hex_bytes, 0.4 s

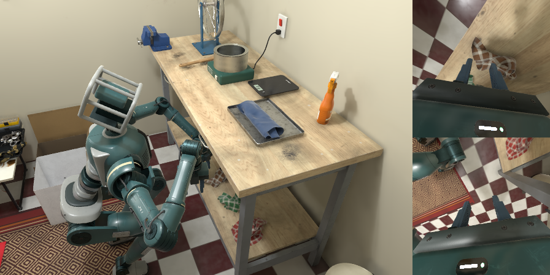R -58 887 820, 0 100 1, 99 0 16, 50. L -17 1296 1373, 14 98 -13, 66 1 75, 40. Base. Camera 1647, -1 61 79, 100 1 0

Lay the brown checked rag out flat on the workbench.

8008008008008008008C98AE7688E277082C537A35800800800
